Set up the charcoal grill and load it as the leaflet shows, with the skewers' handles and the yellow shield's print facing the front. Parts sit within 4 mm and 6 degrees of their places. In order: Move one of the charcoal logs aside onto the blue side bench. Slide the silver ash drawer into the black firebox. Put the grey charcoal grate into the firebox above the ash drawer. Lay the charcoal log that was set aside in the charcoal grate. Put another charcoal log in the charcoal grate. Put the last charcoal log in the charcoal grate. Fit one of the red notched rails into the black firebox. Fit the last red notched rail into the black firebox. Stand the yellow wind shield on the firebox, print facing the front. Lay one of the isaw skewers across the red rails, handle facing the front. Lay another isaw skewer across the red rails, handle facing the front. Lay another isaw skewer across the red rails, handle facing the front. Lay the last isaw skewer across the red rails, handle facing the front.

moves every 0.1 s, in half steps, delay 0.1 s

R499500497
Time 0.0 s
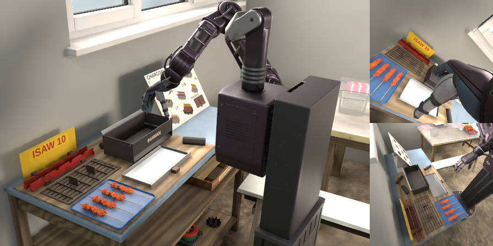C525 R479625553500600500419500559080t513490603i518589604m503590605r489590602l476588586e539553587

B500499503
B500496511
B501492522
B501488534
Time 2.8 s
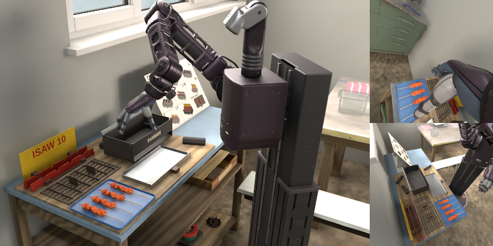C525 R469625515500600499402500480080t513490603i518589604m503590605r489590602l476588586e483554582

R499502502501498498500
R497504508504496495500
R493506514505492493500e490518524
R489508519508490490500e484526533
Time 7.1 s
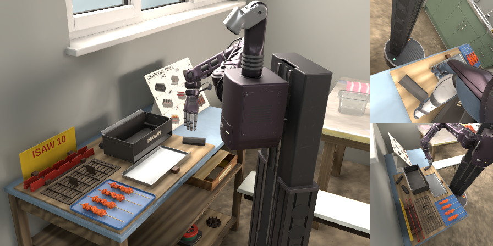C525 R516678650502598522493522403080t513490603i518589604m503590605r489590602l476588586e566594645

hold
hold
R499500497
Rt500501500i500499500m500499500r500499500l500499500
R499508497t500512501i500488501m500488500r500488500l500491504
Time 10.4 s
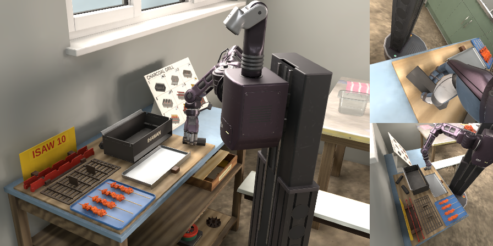C525 R517702649502598522493522403028t513519604i518560605m503559605r489558602l477557592e556605648

R500492500
R503470503500502500500
R510452514500508500500
R530454542500522500500
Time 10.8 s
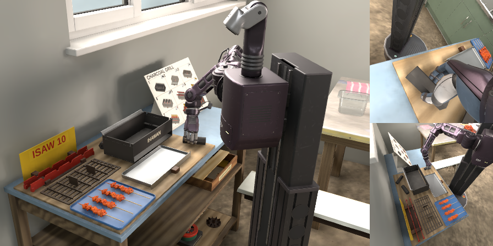C525 R517700650502598522492522403028t513518604i518559605m503559605r489558602l477556592e558604648

R549470572500536500500
R558490584500540500500
R553506578500536500500
R539526558500526500500
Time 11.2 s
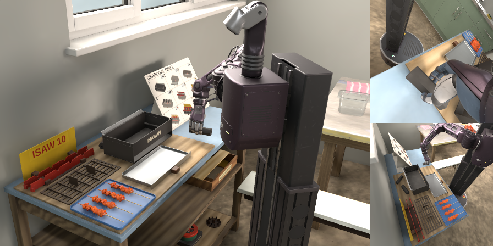C525 R526693662506598521473522406028t513518604i518559605m503559605r489558602l477556592e566603645

R524542536503518499500
R509546516
R502540505t499508498i500496499m500499500r500499500
R499524497500500500500t500502500i500499500
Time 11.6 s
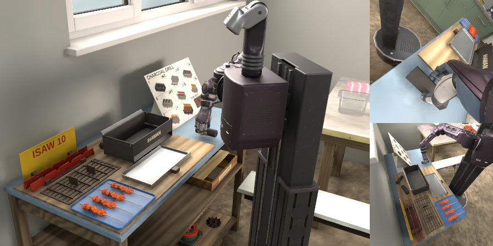C525 R532701671509598520460522411028t513518604i518559605m503559605r489558602l477556592e566610645

R499510497t500499500i500501500m500501500r500501500l500501500
Rt500496500i500503500m500504500r500504500l500504500
Rt500495500i500506500m500506500r500507500l500507500
Rt500493500i500509500m500508500r500510500l500513500
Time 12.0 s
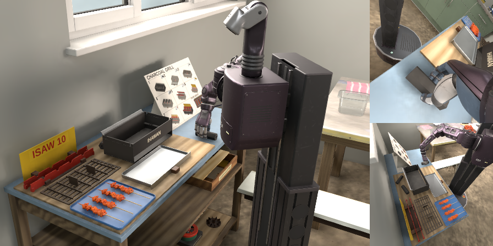C525 R532704671509598520460522411031t513516604i518561605m503560605r489559602l477557592e565613645

R499498497t500495500i500506500
hold
hold
R499472497
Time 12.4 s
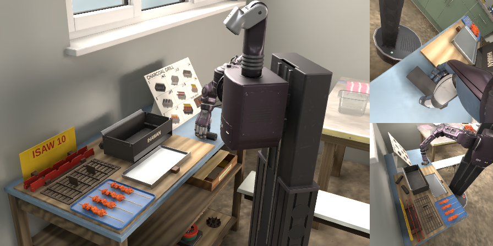C525 R532704671509598520460522411045t513510604i518568605m503568605r489569602l477570592e565613645

R498446495t500495500i500505500m500506500r500505500l500505500
R488422479500490500500t500484500i500516500m500517500r500514500l500515495
R473420461500480500500t500480499i500519499m500520500r500517500l500515494
R455440436498466499500m500515500
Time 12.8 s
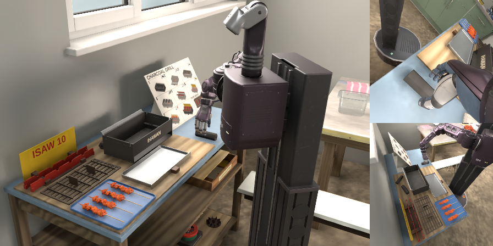C525 R531695670509598520462522410058t513504605i518575606m503575605r489575603l477577591e568606645

R442468418497456501500i500506499r500507500l500505497
R434484409496450501500r500504500
R434488409496448501500
R433492407496448499500
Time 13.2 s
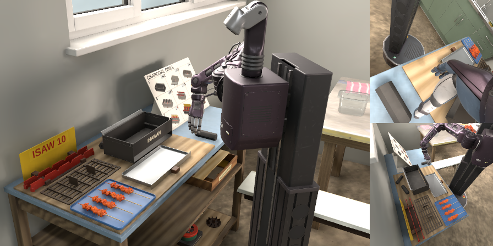C525 R521687656503598521488521403080t513489603i518589604m503590605r489589603l477587586e565599645

R434494405497448501500
R433496407497450501500
R433496407496450499500
R433498407496448499500
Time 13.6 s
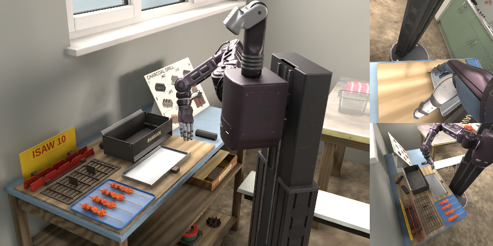C525 R507686637495598519523519405080t513489603i518589604m503590605r489590602l477588585e553599648

R435500407496448499500
R433500407498450499500
R433498407498450499500
R435498412498452499500
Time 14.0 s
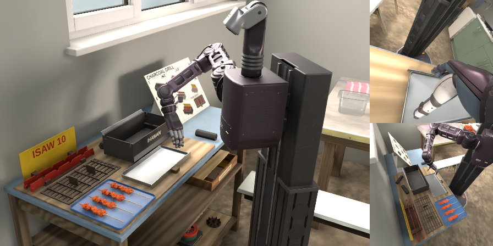C525 R494686619491599514555517418080t513489603i518589604m503590605r489590602l477588585e534604649

R442500418498454499500
R450500432498462499500
R461498446498470499500
R479498469498484499500
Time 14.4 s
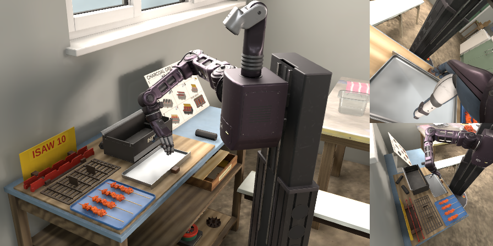C525 R482686603488599510578515439080t513489603i518589604m503590605r489590602l477588585e514610645

R494500487500494500500
hold
hold
hold
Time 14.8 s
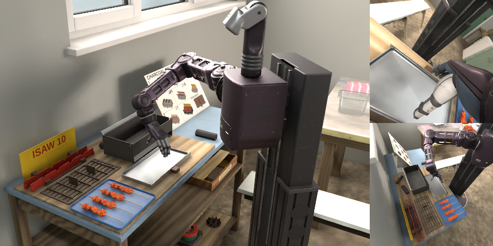C525 R479686599488599508582515445080t513489603i518589604m503590605r489590602l477588585e509611643

hold
hold
R503500499
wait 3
Ri500501500
Rt500495498i500507497m500504498r500502499l500501500
Rt498487493i500515491m500511494r500508496l499504498
Rt499483489i500518487m500517489r501512493l499509493
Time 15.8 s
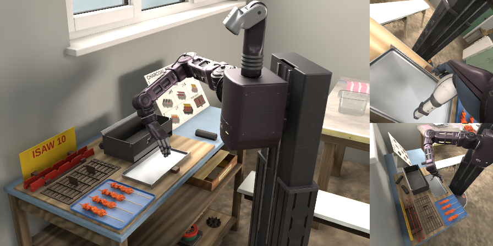C525 R479686599488599508582515445080t513488603i518590604m503591605r489590602l477588585e509611643

Rt499485489i500514489m500516488r500517487l498513489
Rt501492493i500509492r500513490l498513487
Ri500504496m500505496r500509493
Rt501498497r500504497
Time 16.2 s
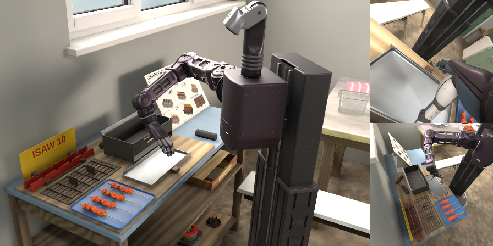C525 R479686599488599508582515445080t512470591i518609591m503609592r489607591l475600576e509611643

Rl500503497
R500510500499500497500t500505505i500488509m500488509r500488509l502495505
R495530502494500492500t500512509l502496505
R492548504491500489500i500494504m500494504r500494504l502492508
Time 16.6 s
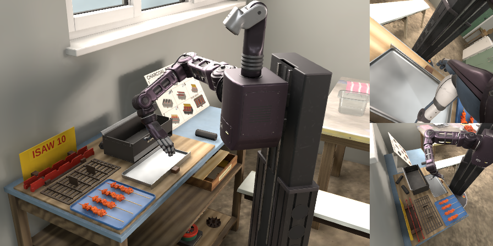C525 R479686599488599508582514445080t513470590i518608592m503608593r489609590l475603572e509611643

R490558503490500486500t500505504i500499501r500496502
R491556501492498487500t500501500i499496502m500498500r500498501
R494550500494498492500t500494496i500497502m500497502l500499501
R498542499498500495500t500499499i500498501e478516484
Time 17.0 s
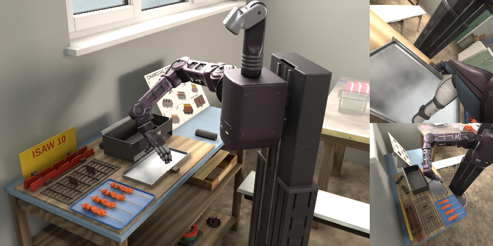C525 R477697600497600502583503445080t513480598i518600598m503601598r489599597l477596580e503616639

R500534500t500502501e483510488
R500524500
R501512498t500505503i500498501
R501504498t500501501i500499500r500501499l500501499
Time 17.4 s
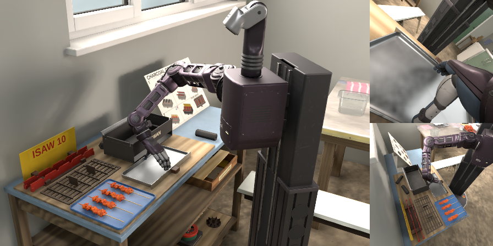C525 R477704600500600500583501445080t513480598i518598599m503598600r489598597l477596580e499619637

R501504498t500495498i500505497m500505497r500506496l499505496
R501506498t500489492i500512492m500508495r500509494l498508492
R501506498t500489491i500512491m500507495r500509494l498507492
Rt499491491m500509493r500507494l499505494
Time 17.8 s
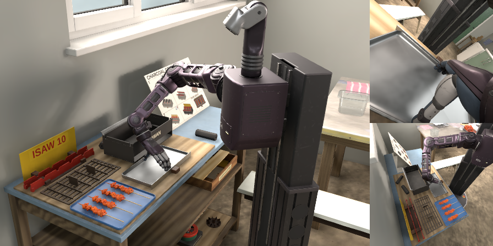C525 R477705600500600500583500445080t513477597i518602596m503603597r489604594l476600576e499620636

Rt500491491i500506495m500508493l499503496
Rt501489489i500506495m500509493r500504496
Rt501487488i500506495m500509494r500504497
Rt501486487i500507495m500510494r500505497
Rt502484486i499507495m500510494
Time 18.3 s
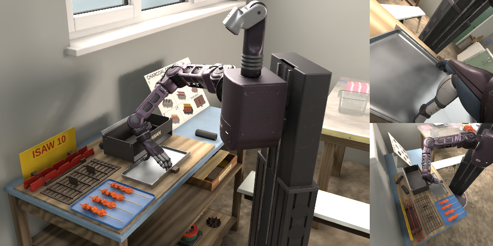C525 R477706600500600500583501445080t512478594i518606592m503606592r490609589l475604571e499620636

Rt503483484i499508494m500511494r500505497
R504498501t503481483i499508494m500511494r500505496
R517498517t504479481i499509494m500512494
R534498537t504478479i499509493m500512493
R550498562500502500500t504476477i499510493m500513493r500505496
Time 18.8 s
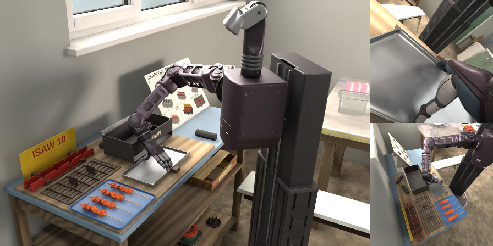C525 R478706601500600501583501445080t512478595i518607592m503607592r490610589l474604571e500620637

R557500575t504475475i499510492r500506496
R552498575500502500500t505474473i499511491m500514492r500506495
R539496564501502503500t505473471
R525492551505502510500t506472471i499512490m501515491
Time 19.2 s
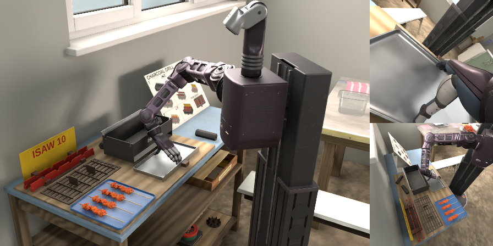C525 R488706615499600500583501444080t512478595i518607592m503607592r490610589l474605571e510616643

R512486538509500516500t506472470i499512489m501516490r500507495
R506486525511500517500i499513488
R501488515508500513500t505472468m501517489r500507494
R500492506506500508500t504472468i499514488r499508494
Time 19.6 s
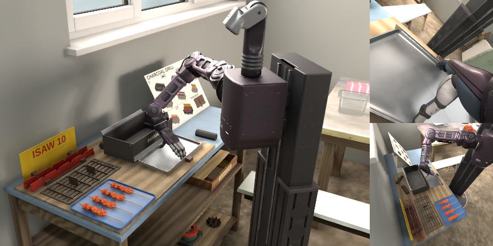C525 R491704624491599505582510443080t512478596i518607591m504608593r490610588l474605571e518611646

Ri499514488m500517488
Rt505472469m500518488
Rt505471469i500514487m501517488
Rm501517487
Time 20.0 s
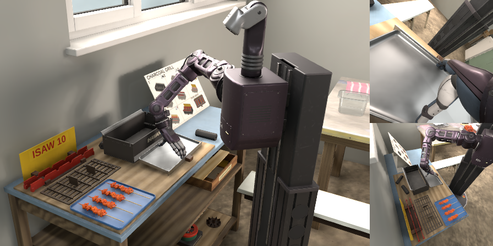C525 R491703625488599507581514444080t507480596i517608591m503609592r489611588l474605570e520610647

R496500501i500515486m501518487
R487500508498504499500t506471469
R478500514i501515486m501518487
R476498515r500505495
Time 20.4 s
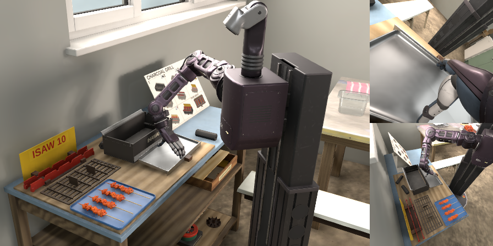C525 R489703626489599507581513442080t505480596i517608591m503610592r489612587l474605570e519610646

R480498510i501515485m501518486
R490498505500500500500r500505496
Ri501516485m502518486
Rr500504497
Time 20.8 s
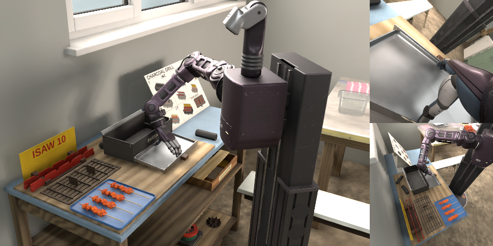C525 R486703628489599507580513442080t505480596i517609590m503610592r489612586l474605570e517611646

Ri501516485
Rt507470468m502518485
R501494496t509485493i501496505m501496506r500489509l502491510
R506490494t509499502i501490508m500490508r500487510l502489511
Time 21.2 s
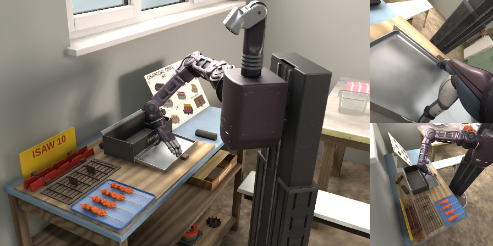C525 R486703628489599507580513442080t504481596i517609591m503610591r489613586l474604571e517611646

R509486493t506502503i500488508m500488509r500487509l502494506
R511486493m500493504r500494504l500497503
R514480490m500495502r500496503
R521468488501502498500t500502501i500497501r500497502
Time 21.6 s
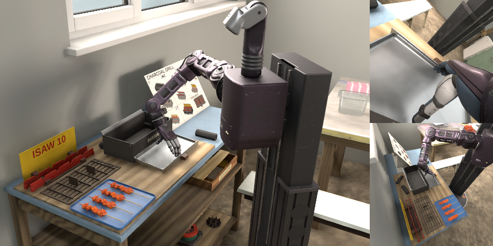C525 R488701627489599507580513442080t513481599i518597600m504599600r489599597l476594581e519610646

R536462476499502497500t500510503i500489504m500493502
R560464462498502495500t500497498i500500501m500499501
R579476445496502494500t500501500i500503499
R590492436496502492500t500496499i500505498
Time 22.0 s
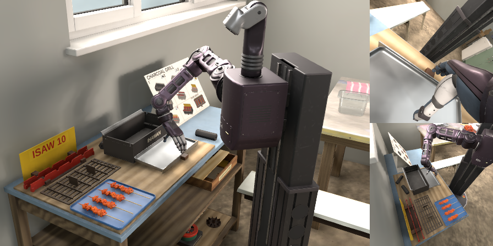C525 R497694622491599506580511441080t513485600i518593602m504594602r490597598l476594582e525606648

R591506432496502492500
R594512431496502492500
R588518435496502494500
R574530445495502496500
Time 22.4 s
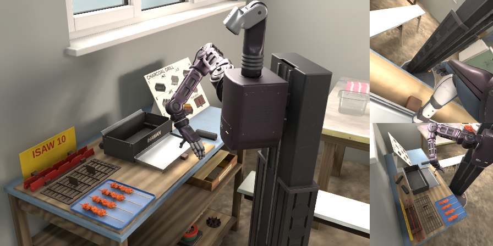C525 R515695608495600504580506440080t513483600i518595600m504596602r490597598l476594582e530603649

R552540461497502497500
R527544478
R510534491
R501518498
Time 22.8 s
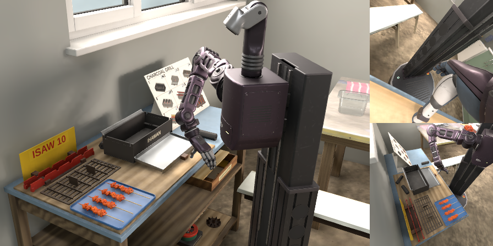C525 R524703602497600502579504439080t513483600i518595600m504596602r490597598l476594582e526607648

hold
R499500497
hold
R498500499
R488500504
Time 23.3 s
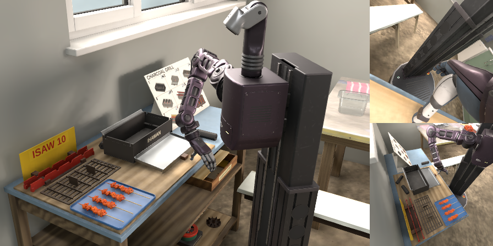C525 R524704602497600502579504439080t513483600i518595600m504596602r490597598l476594582e525608648

R475498510
R465498515
R461500520
R455500525
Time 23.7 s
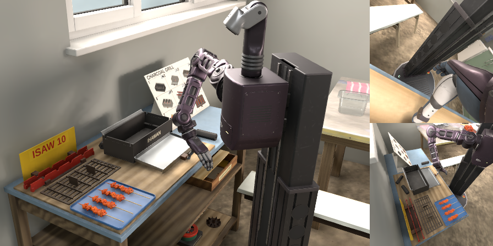C525 R520704604497600502579504439080t513483600i518595600m504596602r490597598l476594582e525608648

R448498527t500499499
R444496527
R447494526t500498498
R447490526503500503500t500497498
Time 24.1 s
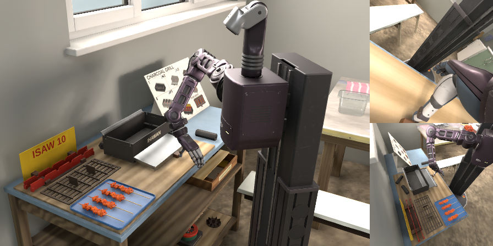C525 R511704609497600502579504439080t513485601i518595600m504596602r490597598l476594582e523609648

R448490528
R446492528503500503500t499495498
R446496528503500503500
R451498525503500503500
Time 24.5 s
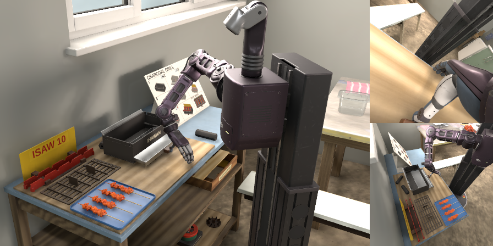C525 R500702615495600503579506439080t513484599i518595600m504596602r490597598l476594582e521609647

R458500523503500503500t500497499
R466500518
R475500512t501498500
R485500507
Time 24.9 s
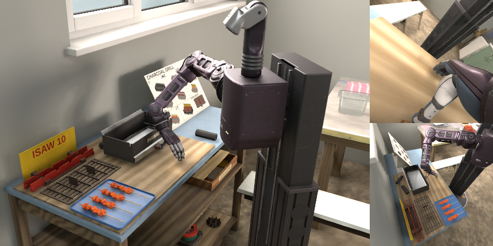C525 R492702620494600505579508439080t513482599i518595600m504596602r490597598l476594582e518611646

R493500502t501498499
Rt500496498
Rt500495497
Rt499494497
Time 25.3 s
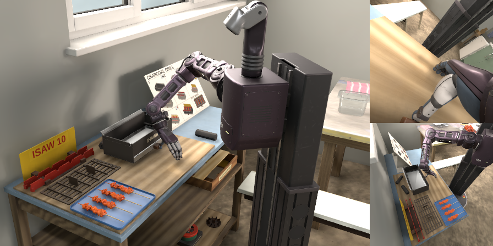C525 R490702621493600505579508439080t514485601i518595600m504596602r490597598l476594582e517612646

R505494493502502501500t498489495i500505497m500505497r500504497l500504496
R518480479500504500500t498487494
R521456465500512500500t498487493r500504498
R508426454498524499500t499491494i500501499
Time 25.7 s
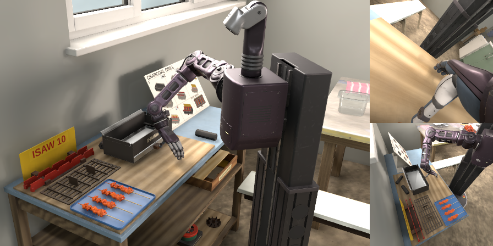C525 R492700619493600505577508437080t513476597i518600598m504600599r489600596l476597578e518611646

R489406447497536497500t500501501
R475402445497540497500t499506503
R458410443497544497500t500506503
R438426440497546497500
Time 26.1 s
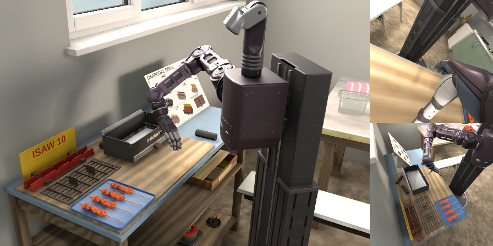C525 R489682609496600505561507421080t512476596i518600597m504601599r489601596l476598578e525605648

R417444441495546496500
R403468445495542496500
R395486449494542498500t501500500
R392496452496540501500
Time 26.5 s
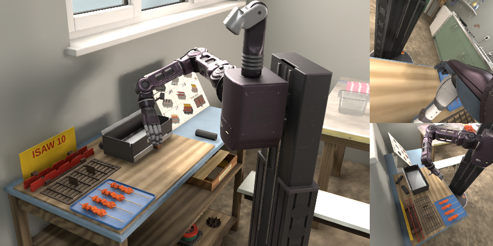C525 R472672598500600503534503406080t512478597i518600597m504601599r489601596l476598578e519607647

R392498452496540501500
R392498452497538501500
R393500454497538501500e429516460
R391500454497538501500
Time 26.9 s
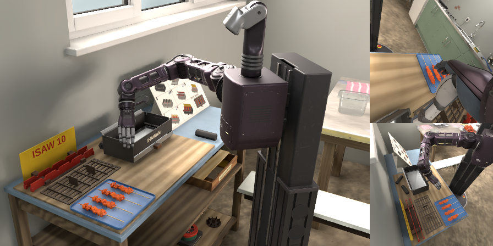C525 R451672589501600501507500400080t513478597i518600597m504601599r489601596l476598578e505613641

R389500455497540503500
R391500454497540503500
R393500454497538503500
R395500455497538503500
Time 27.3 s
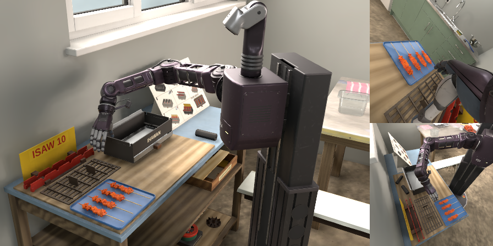C525 R429672580501600498480498402080t513478597i518600597m504601599r489601596l476598578e491616631

R404500458499536504500
R419500465499530504500e453504446
R443498476499520504500e466500458
R472500488501510503500e486496480
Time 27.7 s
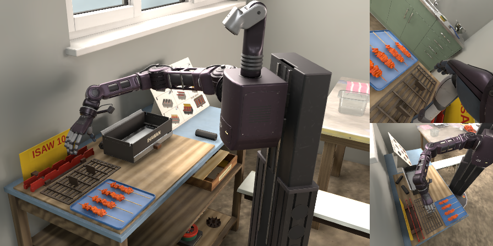C525 R410672572499600496459496409080t513478597i518600597m504601599r489601596l476598578e480618619

hold
hold
hold
R502528501
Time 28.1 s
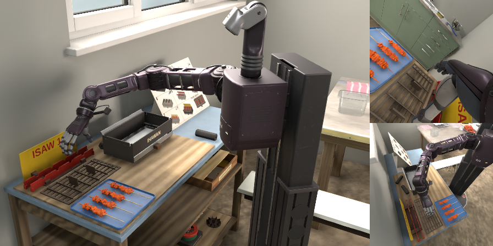C525 R408672572498600496456496410080t513478597i518600597m504601599r489601596l476598578e478617617

R502560501
R504586499
R504592501500502500500
R504588499
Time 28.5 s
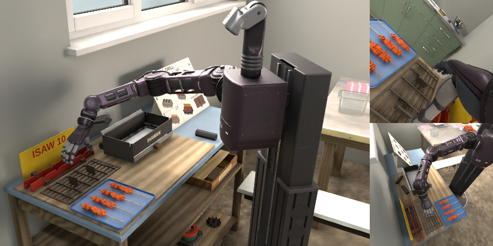C525 R408684572498600496457496410080t513478597i518600597m504601599r489601596l476598578e478623615

R502574501
R503558499
R503544499
R503524499
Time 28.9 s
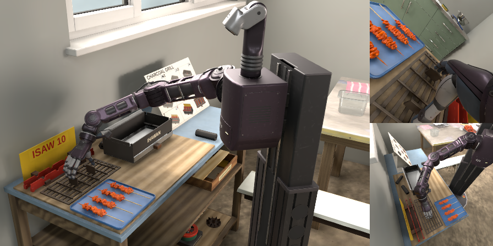C525 R408699572499600496456496410080t513478597i518600597m504601599r489601596l476598578e477631609

hold
R503500499
Rt500502502i500501500m500494504r500494504l500497503
Rt500505503
Rm500494504r500494504l501496504
